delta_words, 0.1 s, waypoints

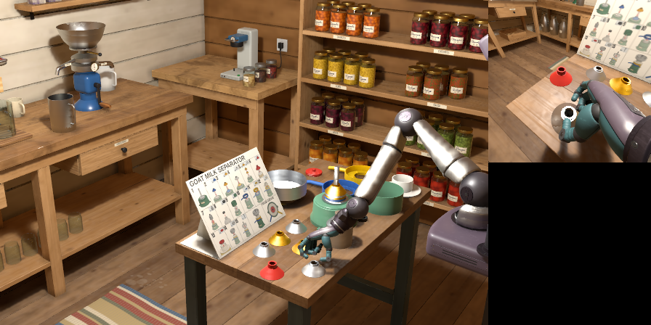R 238 1139 1817, -18 87 -46, -93 0 37, 25, tips 16 19 107, 16 75 108, 6 44 74, -10 40 66, -21 39 59. Base. Camera 1178, 0 39 92, 100 0 0

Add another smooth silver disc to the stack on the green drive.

R down 9 tipaway 0 open 1t500500501i500500500m500500499r500500500l500500500
